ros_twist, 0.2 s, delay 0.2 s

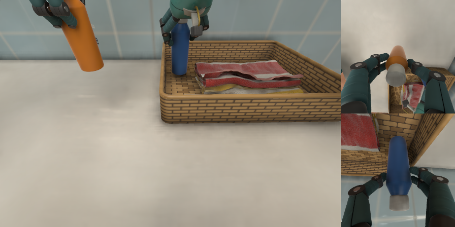R 646 -31 132, 64 11 -76, -20 98 -2, 47, tips 0 -32 145, 12 32 146, -12 33 147. L 472 160 212, -1 1 -100, 100 2 -1, 37, tips 0 27 145, 12 -27 146, -12 -29 146. Base. Head 0 42. Camera 192 0 248, 74 0 -67, 0 -100 0

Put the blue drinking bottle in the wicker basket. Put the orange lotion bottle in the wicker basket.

right_twist: {linear: {x: 0.001, y: 0.000, z: -0.019}, angular: {x: 0.00, y: 0.00, z: 0.00}}
right_gripper: {position: 0.032}
right_thumb: {thumb_x: 0.000, thumb_y: 0.000, thumb_z: 0.000}
right_index: {index_x: 0.000, index_y: 0.000, index_z: 0.000}
right_middle: {middle_x: 0.000, middle_y: 0.000, middle_z: 0.000}
left_twist: {linear: {x: 0.000, y: 0.000, z: 0.000}, angular: {x: 0.00, y: 0.00, z: 0.00}}
left_gripper: {position: 0.023}
left_thumb: {thumb_x: 0.000, thumb_y: 0.000, thumb_z: 0.000}
left_index: {index_x: 0.000, index_y: 0.000, index_z: 0.000}
left_middle: {middle_x: 0.000, middle_y: 0.000, middle_z: 0.000}
cmd_vel: {linear: {x: 0.000, y: 0.000}, angular: {z: 0.00}}
head: {pan: 0.00, tilt: 0.00}
